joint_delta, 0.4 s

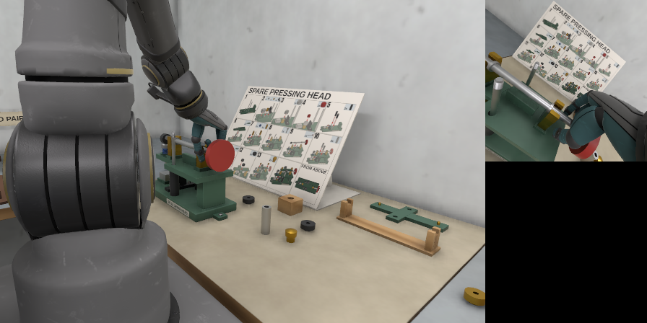R joints -67 0 -18 127 -49 34 95, 365 263 950, 1 15 -99, 100 -9 0, 7, tips 13 25 104, 15 58 105, 5 32 64. Torso joints 511. Base. Camera -16 -294 1117, 63 73 -25, 76 -64 3

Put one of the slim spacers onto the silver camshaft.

R500463504480540545444511t499494500i498503500m500505498 B500500500
